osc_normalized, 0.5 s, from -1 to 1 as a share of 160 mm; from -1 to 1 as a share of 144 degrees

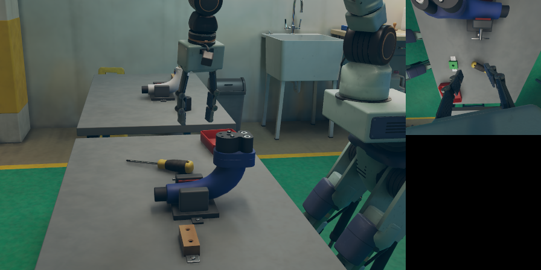R 509 80 176, 4 -14 -99, 96 29 0, 62. Base. Camera 662 1175 476, -15 -94 -30, -99 15 2

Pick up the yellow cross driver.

[0.124, -0.307, -0.452, -0.018, -0.010, 0.251, 0.10, 0.000, 0.000, 0.000]
